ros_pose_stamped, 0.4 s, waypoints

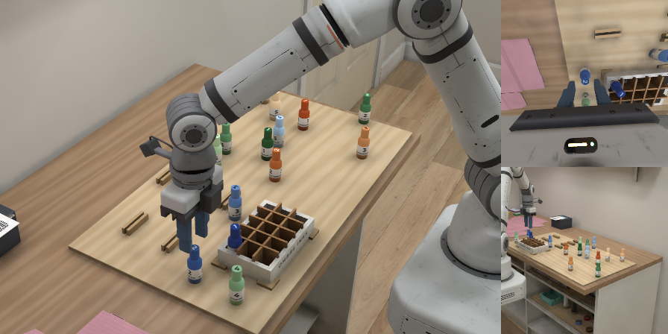R 455 370 107, 0 0 -100, 5 -100 0, 36. Camera -103 1093 894, 43 -69 -58, -84 -55 3
pose: {position: {x: 0.4550, y: 0.3703, z: 0.1072}, orientation: {x: 1.000, y: 0.024, z: 0.000, w: 0.001}}
gripper: {position: 0.0357}

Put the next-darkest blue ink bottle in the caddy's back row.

pose: {position: {x: 0.4556, y: 0.3688, z: 0.0764}, orientation: {x: 1.000, y: 0.024, z: -0.001, w: 0.000}}
